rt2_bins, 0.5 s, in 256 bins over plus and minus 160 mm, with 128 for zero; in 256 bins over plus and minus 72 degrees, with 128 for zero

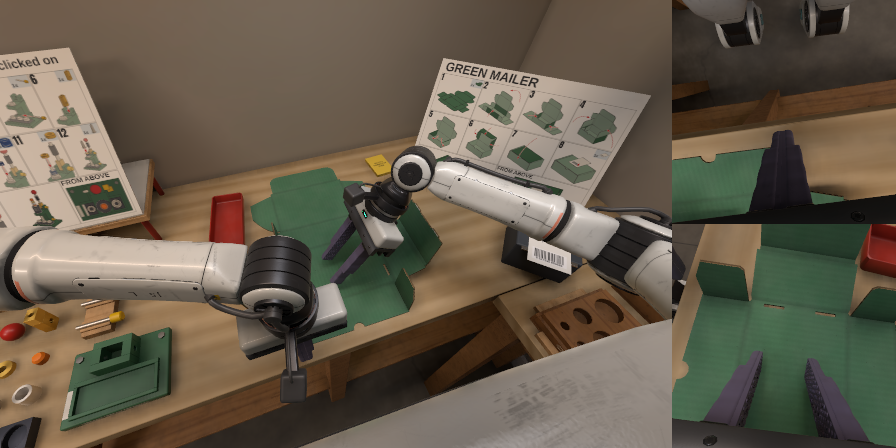R 437 -105 40, -2 52 -86, 100 2 0, 48. L 290 -13 51, 1 -2 -100, -3 100 -2, 0. Base. Head -17 51. Camera 143 -22 552, 61 -18 -77, -29 -96 0

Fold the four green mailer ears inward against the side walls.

0 128 128 103 128 128 129 159 141 128 128 128 128 128 255 128 128 128 128 128
